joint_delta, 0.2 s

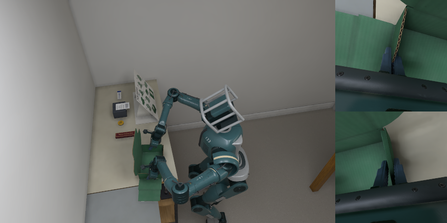R joints 101 28 -106 106 -107 73 82, 501 -78 50, 40 0 -92, -1 -100 -1, 14. L joints 103 38 -114 110 -111 65 80, 503 147 20, 41 0 -91, 2 -100 0, 3. Torso joints 298. Base. Camera 314 993 1464, 3 -71 -70, -100 -1 -4

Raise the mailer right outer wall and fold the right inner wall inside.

R494497488490504509490494 L490502490510459488523497 T499 B500500500
